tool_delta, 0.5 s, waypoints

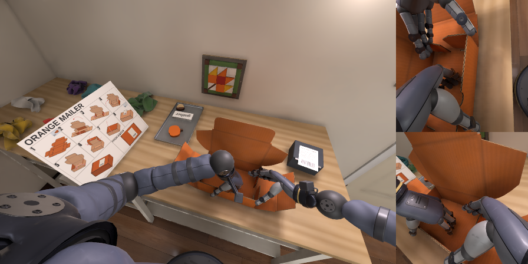R 212 576 260, -76 65 0, 5 6 100, 96, tips 15 -12 123, 21 104 125, 4 107 125, -10 107 121, -28 104 102. L 108 630 265, -32 95 -8, -89 -32 -31, 88, tips 17 8 124, 19 -97 126, 4 -93 125, -12 -92 122, -28 -92 108. Base. Camera 663, 0 73 68, 100 0 0

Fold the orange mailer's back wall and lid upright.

R493499507500501494499t501501501i500502500m500500499r492497501l502497502 L499501513494500500499t498498501i501499500m500500500r500500500l500498499 B500500500
